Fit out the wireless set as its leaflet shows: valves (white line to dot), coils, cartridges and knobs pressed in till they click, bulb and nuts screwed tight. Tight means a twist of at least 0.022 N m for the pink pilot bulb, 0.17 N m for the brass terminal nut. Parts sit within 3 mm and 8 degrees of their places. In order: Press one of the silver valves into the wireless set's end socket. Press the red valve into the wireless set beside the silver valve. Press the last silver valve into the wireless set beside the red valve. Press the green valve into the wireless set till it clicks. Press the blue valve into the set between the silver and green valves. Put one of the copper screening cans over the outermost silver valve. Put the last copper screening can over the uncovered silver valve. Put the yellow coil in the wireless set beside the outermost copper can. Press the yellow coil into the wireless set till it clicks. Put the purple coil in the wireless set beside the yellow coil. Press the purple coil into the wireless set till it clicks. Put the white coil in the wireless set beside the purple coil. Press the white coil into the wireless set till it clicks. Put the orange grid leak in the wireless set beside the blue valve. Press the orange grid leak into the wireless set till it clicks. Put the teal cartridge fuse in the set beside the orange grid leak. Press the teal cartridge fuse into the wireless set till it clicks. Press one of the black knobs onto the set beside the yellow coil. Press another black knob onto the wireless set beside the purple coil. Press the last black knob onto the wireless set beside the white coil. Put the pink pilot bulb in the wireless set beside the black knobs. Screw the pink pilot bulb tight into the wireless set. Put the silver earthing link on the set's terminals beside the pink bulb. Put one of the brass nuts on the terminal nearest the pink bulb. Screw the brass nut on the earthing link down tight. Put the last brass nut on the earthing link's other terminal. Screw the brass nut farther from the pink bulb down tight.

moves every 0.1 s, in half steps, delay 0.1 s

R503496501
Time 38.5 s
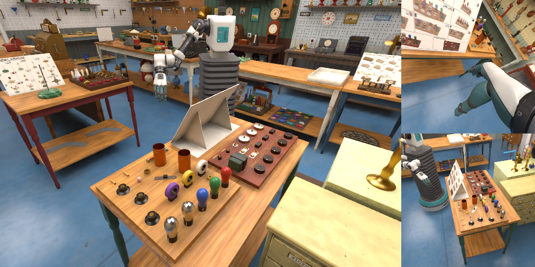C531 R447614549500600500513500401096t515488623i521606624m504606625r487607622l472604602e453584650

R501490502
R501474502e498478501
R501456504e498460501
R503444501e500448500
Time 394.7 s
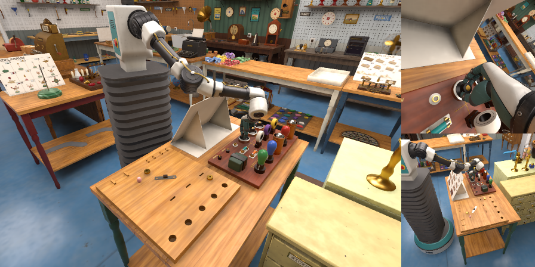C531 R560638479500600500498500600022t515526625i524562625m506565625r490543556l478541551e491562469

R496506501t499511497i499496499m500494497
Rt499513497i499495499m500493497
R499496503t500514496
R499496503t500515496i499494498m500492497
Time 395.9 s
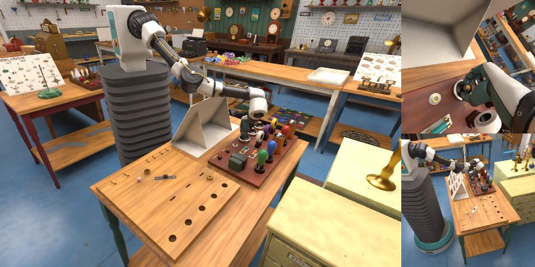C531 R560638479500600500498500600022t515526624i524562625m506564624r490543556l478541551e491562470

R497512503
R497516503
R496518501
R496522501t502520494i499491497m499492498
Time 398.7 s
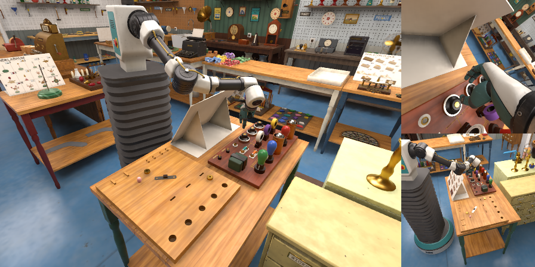C531 R560628489500600500507500600041t516519624i524575625m506574625r490541565l479540559e484559459

R498496501r500499501
hold
R500496500
hold
R498498501
hold
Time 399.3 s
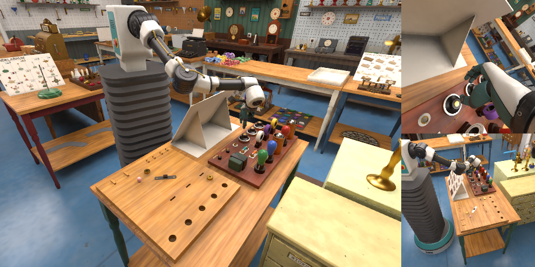C531 R560628489500600500507500600041t516519624i524575625m506574625r490540566l478539560e484559460

hold
hold
B496500496
B485500486
B471501473
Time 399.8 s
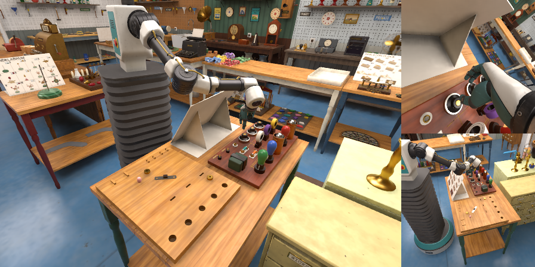C531 R559628487500600500508500600041t516519624i524575625m506574625r490540566l478539560e483559459

B457502460
B448502452
B444502448
B446502449
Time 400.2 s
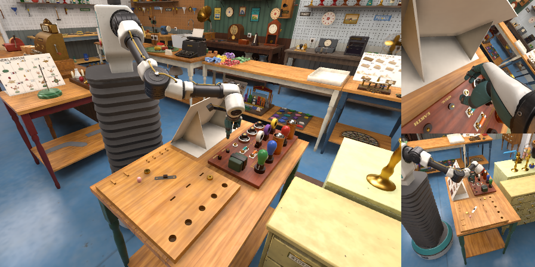C531 R532628460500600500520500598041t516519624i524575625m506574625r490540566l478539560e457558442

B452502455
B464502466
B479501479
B492500491
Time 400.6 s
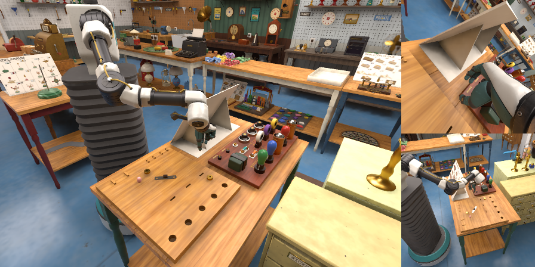C531 R502627437501600501532499595041t516519624i524575625m506574625r490540566l478539560e425559429

B492497491
B482494481
B470492469
B460490460
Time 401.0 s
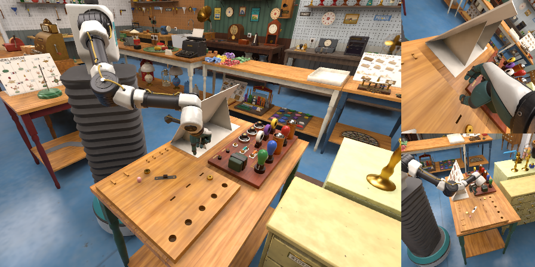C531 R496629429499600500536501593041t516519624i524575625m506574625r490540566l478539560e416560425

B454489455
B452489453
B456489455
B460490459
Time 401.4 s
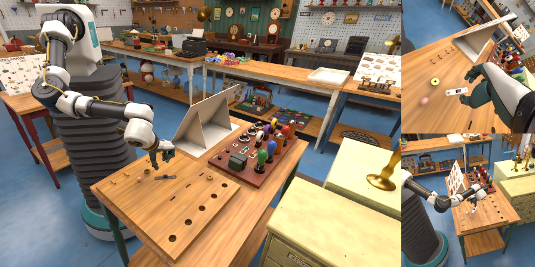C531 R459628403501600500549499587041t516519624i524575625m506574625r490540566l478539560e383559410

B469492467
B478495477
B489498489
hold
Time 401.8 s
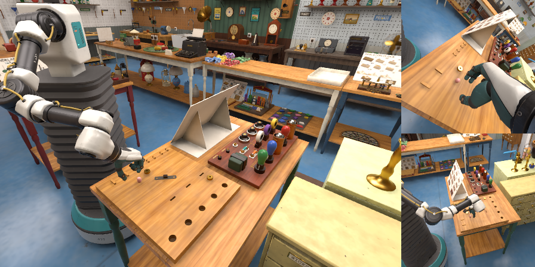C531 R437627390501600500556499583041t516519624i524575625m506574625r490540566l478539560e359560404

hold
hold
hold
hold
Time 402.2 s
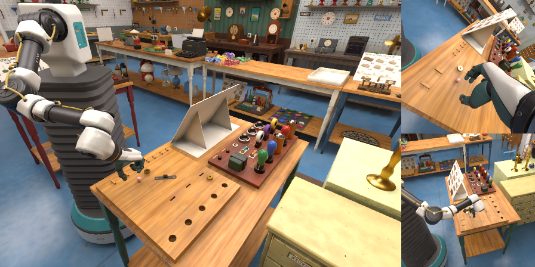C531 R438628391500600500556500583041t516519624i524575625m506574625r490540566l478539560e358560404

hold
hold
hold
hold
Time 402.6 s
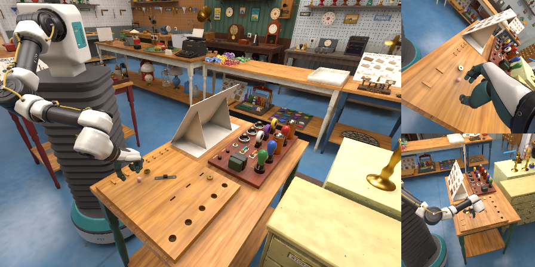C531 R437628391500600500556500583041t516519624i524575625m506574625r490540566l478539560e358559403

hold
hold
Rt499498501i499503501m500498499
Rt499490502i497512502m499485490
Rt499479501i495522501m499475474
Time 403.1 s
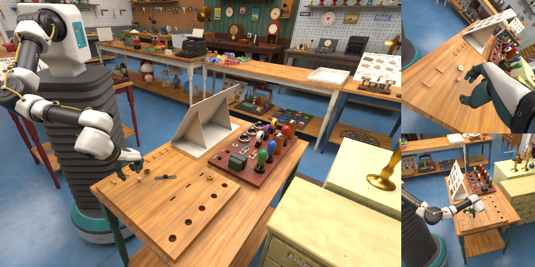C531 R438628391500600500556500583041t515518624i524576626m506574625r490540566l478539560e358559403

Rt500474498i494524498m500474460
Rt501480497i494516496m502487464
Rm501495481
Rm500498493
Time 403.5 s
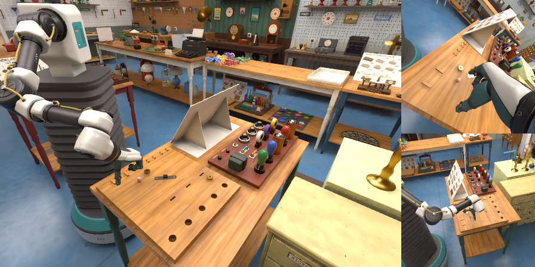C531 R438628391500600500556500583066t515492624i517602625m506544584r490540566l478539560e358559403

Rm500500496
R499496504t500503501i500497501
R506502523500504500500t500511501i500489500
R511508547500510500500
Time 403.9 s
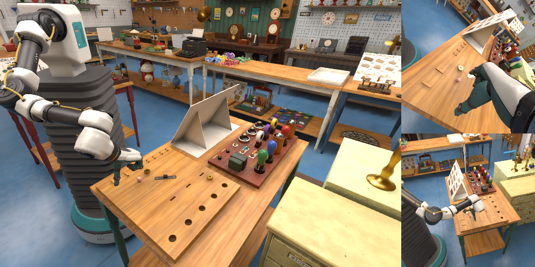C531 R438628391500600500556500583068t515489623i515601625m506543575r490540566l478539560e358559403

R515512556500514500500t500512500i500492499
R512508549498512501500t500511500i500489500
R508504529t500512500i500487500
R503500514500502500500t500512500i500488500
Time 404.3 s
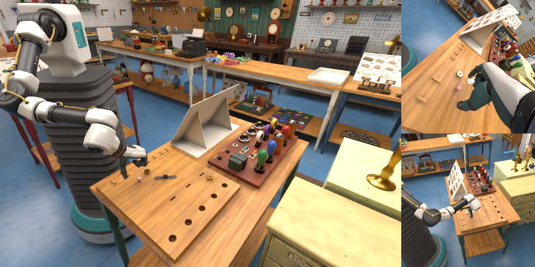C531 R440630400500600500562500578046t516504624i515586625m506544575r490540566l478539560e355563405

Rt500511500i500490500
Rt500510500i500495500
Rt500499500
Rt500505499i500491498m500500498r500500499l501501499
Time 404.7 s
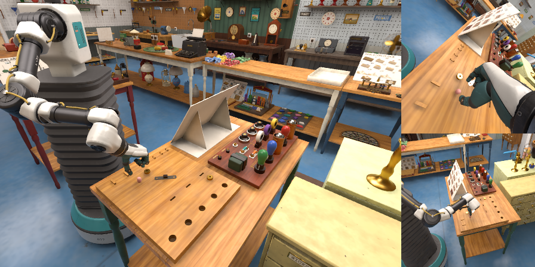C531 R441630401500600500563500578025t515518625i515573626m506544574r490540566l478539560e355564406

Rt500501500i500499500m500500499r501500500l501500500
Rt500508499i500494499m500500499r500500499l500500499
Rt499501500i499503501m500500501r500500501l500500501
R498504501t500505499i500496499r499500500l500501500
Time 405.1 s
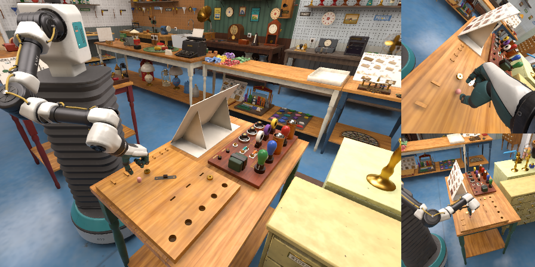C531 R441630401500600500563500578019t516522624i516568625m506544573r490540566l479539559e355564406

R500524500t500499500i500503500l500500501
R500540500
R499546503
R501540502
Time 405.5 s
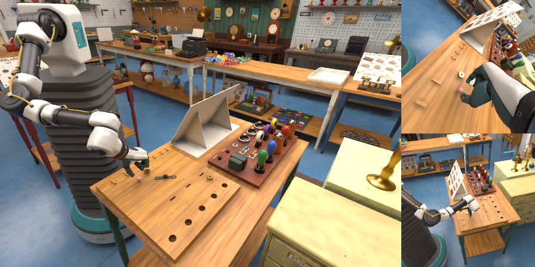C531 R441635401500600500563500578018t515523624i515569625m506544574r490540566l478539560e356566408

R500534500
R500524500
R498510501
R499500503
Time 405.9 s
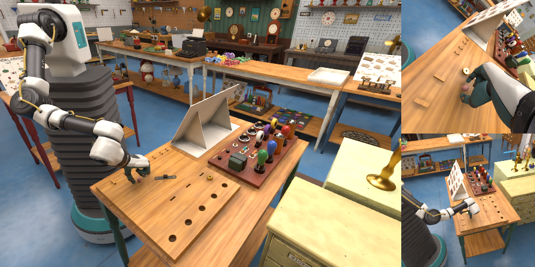C531 R441643401500600500563500578019t515523624i515570625m506544574r490540566l478539560e359570412

hold
hold
Rt500504501i500497501
hold
Rt500504500i500496500
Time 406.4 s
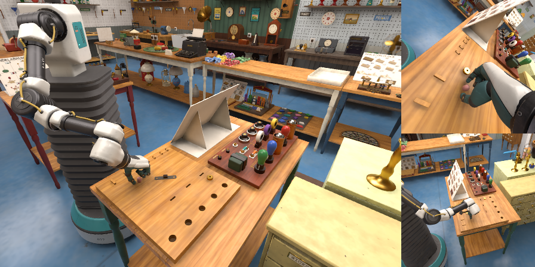C531 R441643401500600500563500578017t515524624i515569626m506544574r490540566l478539560e359570413

Rt500505500i500494500
Rt500505500i500494500
Rt500504500i500494500
Rt500505500i501493500
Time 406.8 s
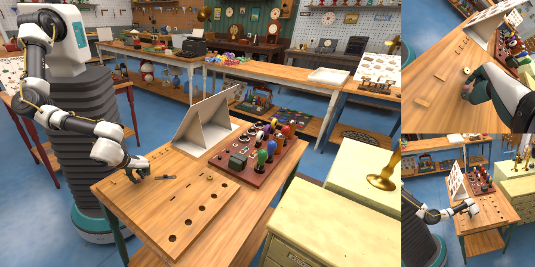C531 R441643401500600500563500578008t515530625i516563626m506544574r490540566l478539560e359570413

Rt500505500i501494500
Rt500502499i500497499
Rt500506498i501493497m500500499r500500499l501500499
Rt501510497i502489496m500500497r501500497l501500497
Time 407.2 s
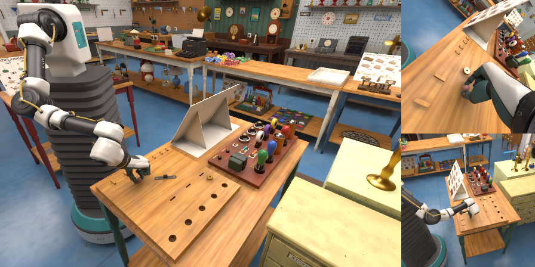C531 R441643401500600500563500578005t515531625i516560626m506544574r490540566l478539560e359570413

Rt501512496i502488496
Rt501513496m500500497r500500497l501500497
Rm500500497r500500497l501501497
R499486503t501512497m500500497r500500497
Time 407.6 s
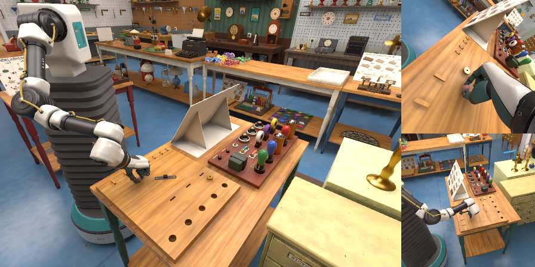C531 R441643401500600500563500578004t515533624i516559626m506544570r490540562l479539556e359570413

R500462500m500500497r500500497l500500498
R504448486500506500500m500500497r500500497l500500498
R509454463500518500500
R516470442500528500500m500500497r500501498l500501498
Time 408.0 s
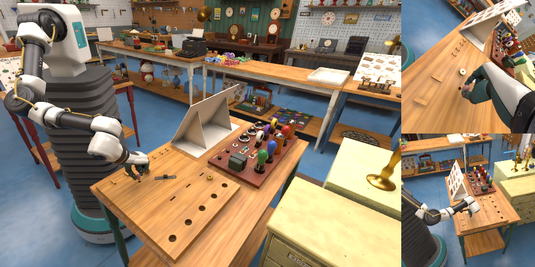C531 R441637399500600500565500576004t515533624i516559626m507544567r491540559l479540553e358568410

R519484430500532500500
R521492432500532500500
R520496434500532500500m500501498r499501499l500501499
R516496448497526499500
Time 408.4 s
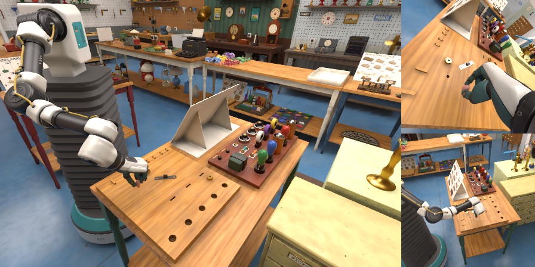C531 R445634385500600501580500560004t515533624i516559626m507544564r491541557l479541552e361564408

R508496472497516499500
Rt502512496r500502499
hold
hold
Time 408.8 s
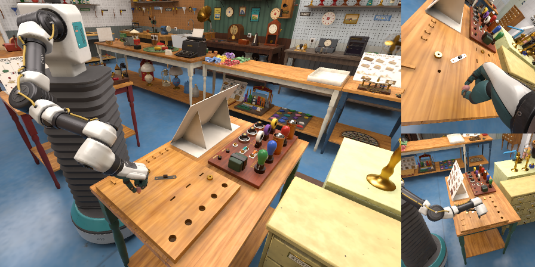C531 R447634379500600500586500552004t515533624i516559626m507545563r490542556l478541551e365563408

hold
B502499507
B507496521
B513493538
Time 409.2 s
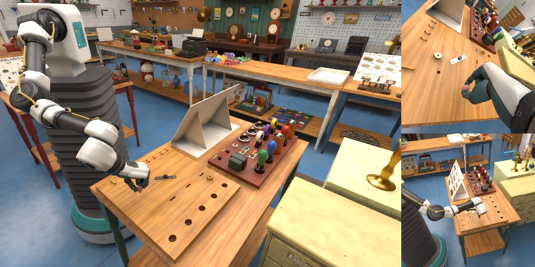C531 R449634381501600500585500553004t516533624i516559626m507545563r490543556l478541551e366563408

B518491552
B521489560
B522489564
B522490563
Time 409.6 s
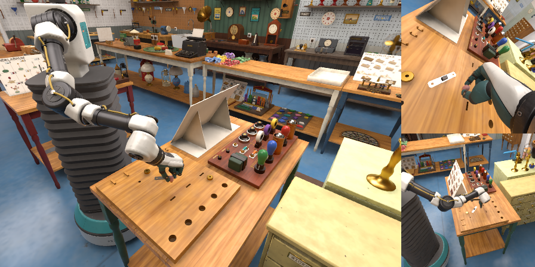C531 R479634396500600500575500566004t516533624i516559626m507545563r490543556l478541551e389563410

R495492504 B519491556
B515492544
R494492502500500500500 B510495528
B504498513
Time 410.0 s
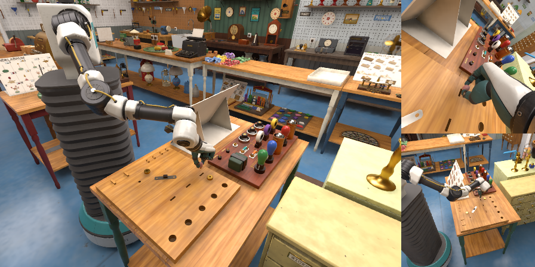C531 R504634416500600500564500577004t516533624i516559626m507545563r490543556l478541551e414563415

B503497512
R492494501 B506493525
B510489542
B514485555
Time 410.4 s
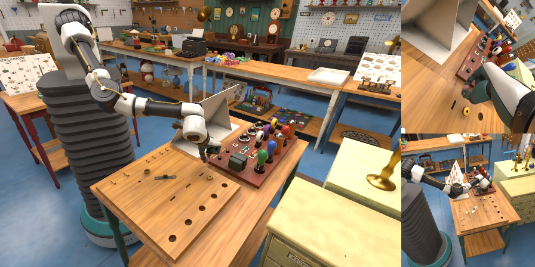C531 R511633423501600500559500581004t516533624i516559626m507545563r490543556l478541551e423563417

B517483563
B517483565
B516483563
B514485556
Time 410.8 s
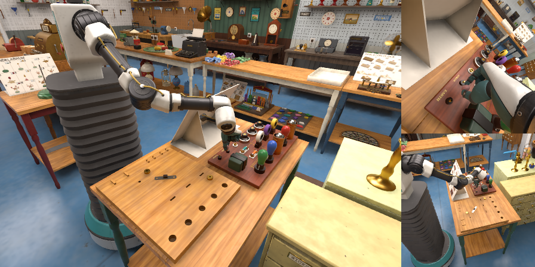C531 R536635450500600500543500591004t516533624i516559626m507545563r490543556l478541551e448563428

B511489543
B507493528
hold
hold
